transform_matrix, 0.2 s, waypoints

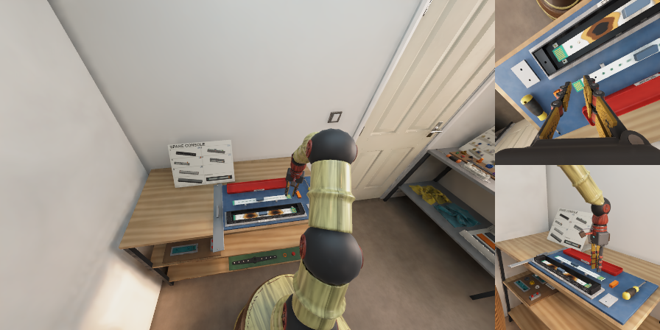R 542 -326 97, 0 -1 -100, 66 76 0, 27. Camera 55 155 901, 68 -28 -67, -38 -93 0
matrix: -0.755 0.655 0.003 0.542 0.655 0.755 -0.006 -0.326 -0.006 -0.002 -1.000 0.097; gripper: 0.027

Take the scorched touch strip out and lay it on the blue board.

matrix: -0.468 0.884 -0.006 0.536 0.884 0.468 0.003 -0.260 0.005 -0.004 -1.000 0.097
